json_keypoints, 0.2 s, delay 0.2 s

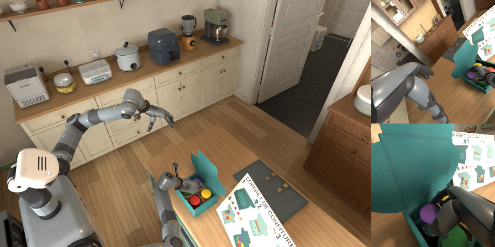R 651 -5 61, 53 26 -81, 45 -89 1, 31, tips 17 14 123, 26 78 125, 6 45 64, -14 43 56. L 589 199 397, -1 1 -100, -94 34 1, 96, tips 17 13 121, 29 -106 124, 6 -107 125, -18 -107 121. Base. Camera 212 -570 1162, 43 61 -66, 79 -61 -5
{"right": {"points": [587.0, -36.4, 157.3, 639.2, 17.7, 60.4, 662.2, -27.6, 60.8], "thumb": [16.5, 13.8, 123.2], "index": [26.3, 77.7, 125.3], "middle": [5.6, 44.6, 63.8], "ring": [-13.6, 42.9, 56.1]}, "left": {"points": [590.2, 198.6, 517.5, 534.5, 218.9, 398.1, 643.7, 179.7, 396.9], "thumb": [16.5, 13.0, 121.4], "index": [29.0, -105.7, 123.6], "middle": [5.6, -106.7, 124.7], "ring": [-18.0, -106.6, 120.8]}, "base": [0.0, 0.0, 0.000]}

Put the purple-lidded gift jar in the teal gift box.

{"right": {"points": [586.7, -36.3, 157.8, 637.8, 20.0, 60.9, 663.1, -29.7, 61.4], "thumb": [17.5, 11.0, 123.1], "index": [26.5, 81.5, 125.4], "middle": [5.6, 44.7, 63.8], "ring": [-13.4, 42.4, 56.5]}, "left": {"points": [590.0, 198.7, 517.5, 534.3, 219.2, 398.2, 643.5, 180.0, 396.9], "thumb": [16.6, 13.2, 122.4], "index": [29.3, -106.0, 123.8], "middle": [5.6, -107.2, 124.4], "ring": [-18.3, -107.0, 120.6]}}
